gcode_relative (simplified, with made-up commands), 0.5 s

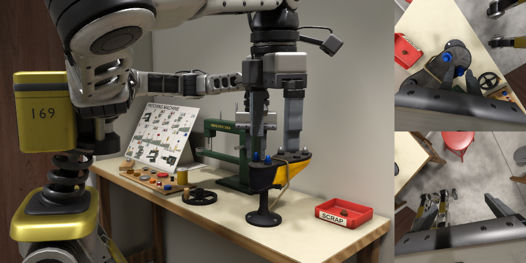R 302 -354 327, 0 0 -100, 0 -100 0, 110. L 451 68 192, 0 0 -100, -90 44 0, 27. Base. Camera 69 -850 426, 22 96 -17, 97 -23 -1

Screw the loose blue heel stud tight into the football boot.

T2 G91 G1 X0.0 Y0.0 Z0.0 A0.0 B0.2 C0.1 S0.0
